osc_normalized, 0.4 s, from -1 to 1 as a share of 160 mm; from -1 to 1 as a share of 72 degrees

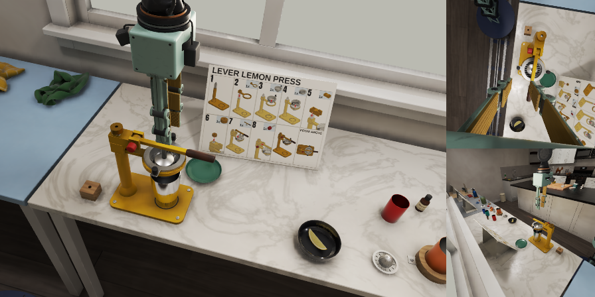R 399 -557 366, 0 0 -100, 100 0 0, 50. Base. Camera -138 -768 879, 70 11 -71, 23 -97 8

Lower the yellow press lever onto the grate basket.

done
